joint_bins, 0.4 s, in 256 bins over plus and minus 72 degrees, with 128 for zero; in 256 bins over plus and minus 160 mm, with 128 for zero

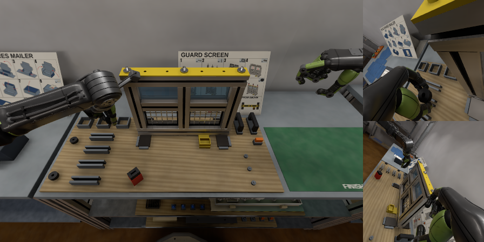R joints 78 75 -62 85 135 -77 -60, 463 -341 343, 12 32 -94, 32 88 35, 25, tips 16 19 106, 17 75 108, 6 44 74, -10 40 66, -22 39 59. L joints 74 46 -76 113 46 -110 107, 489 248 191, 0 -1 -100, -63 -77 0, 25, tips 15 -27 124, 23 -67 125, 6 -68 125, -10 -43 56, -22 -41 51. Torso joints 460. Base. Head 0 49. Camera 101 -1 626, 66 0 -75, 0 -100 0

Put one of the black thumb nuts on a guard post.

128 128 128 128 128 128 128 66 128 128 128 128 128 128 128 128 128 128 128 128 128 128 128 171 120 99 120 168 120 162 27 128 128 128 128 128 128 128 128 128 128 128 128 128 128 128 128 128 128 128 128 128
